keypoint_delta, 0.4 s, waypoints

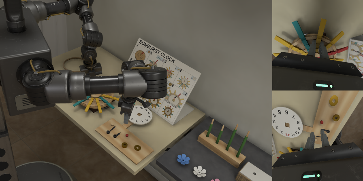R 62 1041 1060, 0 100 0, -23 0 -97, 21. L -130 1087 1362, 10 99 3, 96 -10 28, 13. Base. Camera 1138, 6 63 77, 99 -10 0

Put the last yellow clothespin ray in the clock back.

R500500500 L513502504473504491484498495
